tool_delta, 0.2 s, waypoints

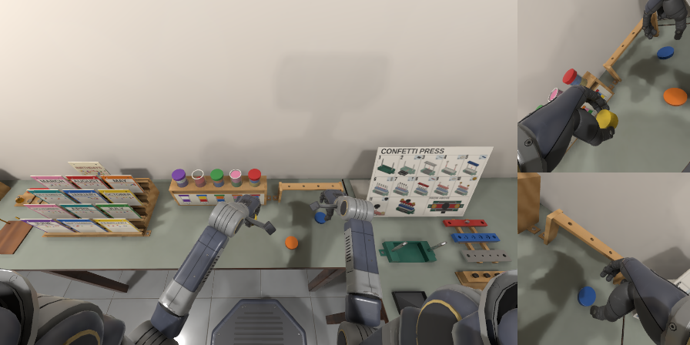R 258 706 369, 0 100 -1, 7 1 100, 61, tips 15 9 124, 24 85 125, 6 84 125, -10 40 66, -21 39 59. L -24 660 313, 1 100 0, -33 0 -94, 31, tips 16 -22 124, 23 -67 125, 6 -68 125, -9 -40 59, -21 -40 53. Base. Head 0 52. Camera 1588, 0 79 61, 100 0 0

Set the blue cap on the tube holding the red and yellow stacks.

R500500520499500500501t500500500i500500500m500499500r500500500l500500500 L455488472500500500485t501487497i499506499m500506498r500499498l500499499 B500500500 E500500
